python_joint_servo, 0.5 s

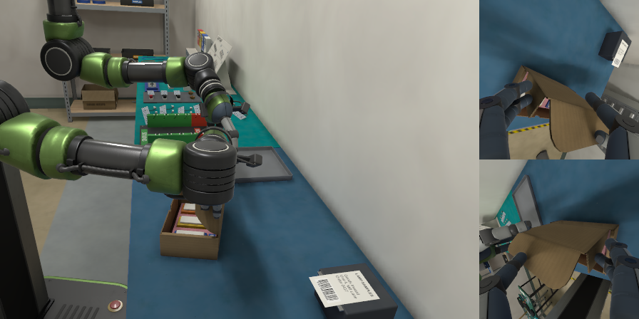R joints 5 6 85 82 -100 89, 479 -60 179, -5 66 -75, 6 -74 -67, 111, tips 0 -59 145, 12 77 146, -12 62 146. L joints -3 -8 104 64 -62 108, 494 53 165, 25 -43 -87, 43 -75 50, 81, tips 0 50 146, 12 -48 146, -12 -48 146. Torso joints 674. Base. Camera 551 -701 543, -3 89 -45, 100 7 7
right.servo_j([0.095, 0.096, 1.487, 1.425, -1.748, 1.556])
right.gripper.move(0.111)
right.move_thumb(0.000, -0.059, 0.145)
right.move_index(0.012, 0.077, 0.146)
right.move_middle(-0.012, 0.062, 0.146)
left.servo_j([-0.054, -0.147, 1.820, 1.109, -1.077, 1.891])
left.gripper.move(0.081)
left.move_thumb(0.000, 0.050, 0.146)
left.move_index(0.012, -0.048, 0.146)
left.move_middle(-0.012, -0.048, 0.146)
torso.move(0.674)
base.move(0.000, 0.000, 0.000)

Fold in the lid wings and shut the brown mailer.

right.servo_j([-0.035, 0.145, 1.517, 1.187, -1.869, 1.544])
right.gripper.move(0.110)
right.move_middle(-0.012, 0.059, 0.147)
left.servo_j([-0.107, -0.046, 1.770, 0.978, -1.300, 1.913])
left.gripper.move(0.080)
left.move_index(0.012, -0.048, 0.147)
left.move_middle(-0.012, -0.046, 0.147)
